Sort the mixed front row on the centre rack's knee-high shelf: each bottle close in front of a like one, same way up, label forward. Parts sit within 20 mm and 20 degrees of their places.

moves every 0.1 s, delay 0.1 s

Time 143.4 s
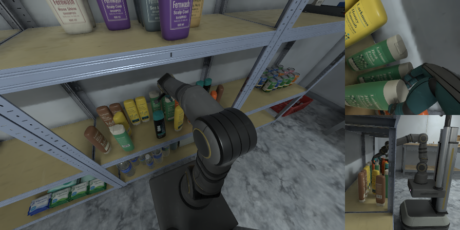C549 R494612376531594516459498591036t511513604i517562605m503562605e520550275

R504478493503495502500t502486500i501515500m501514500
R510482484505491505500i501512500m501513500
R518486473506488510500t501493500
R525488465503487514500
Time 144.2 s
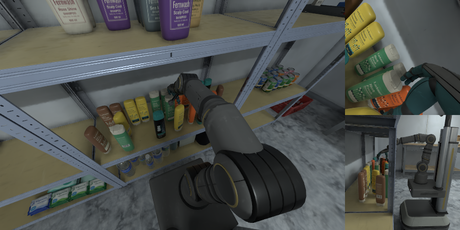C549 R502603363510597521446487583067t512499605i517578606m504579605e528551257

R517503486469484531500
R513505496467486531500
R508505504470488528500
R505505508475491523500
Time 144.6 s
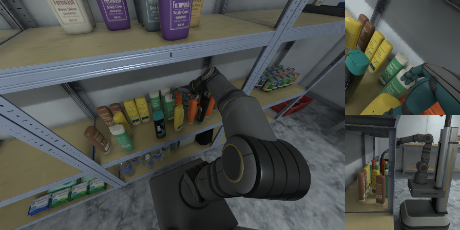C549 R507603356478597491436492577067t512499605i517578606m504579605e530550265

R503503507483494515500
hold
hold
hold
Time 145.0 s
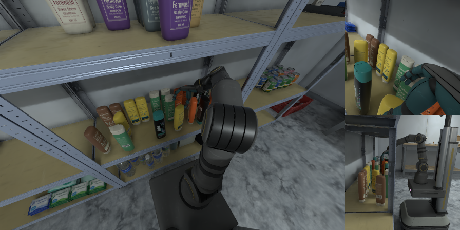C549 R511601359461587468431495572067t512499605i517578606m504579605e528547283

R500500501
hold
R500502501t500502500i500498500m500497500
R500509501500501500500t500508500i500493500m500492500
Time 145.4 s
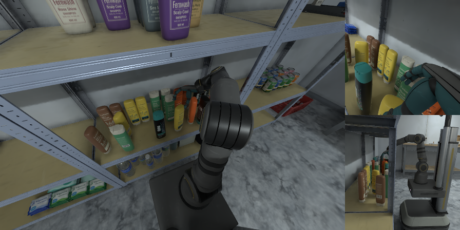C549 R508604357460586468431496572067t512499605i517578606m504579605e524551282

R500518501500502500500t500512500i500489500m500488500
R499526500t500511500i500489500m500488500
R499530500500502500500t500511500i500489500m500488500
R500528500t500510500i500488500m500488500
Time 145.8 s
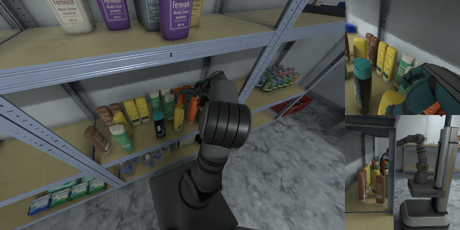C549 R508609357460586468432496573044t513510605i517567606m504567606e524551283

R500523501t500510500i500487500m500488500
R500515500i500494500m500494500
Rt500500499m500499499
Rt500513497i500492497m500496497
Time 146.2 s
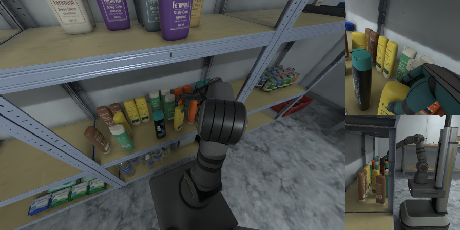C549 R508616357459586469433495574031t513515605i518558606m504558606e523551285

Rt501525492i500484494m500491496
Rt502533489i499479492m500488496
R500500501
R500495501t502532489
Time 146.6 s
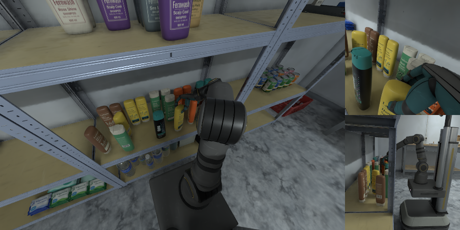C549 R508616357459586469433495574029t513517604i518557605m503558605e523551285

R500490501
R500489500
hold
hold
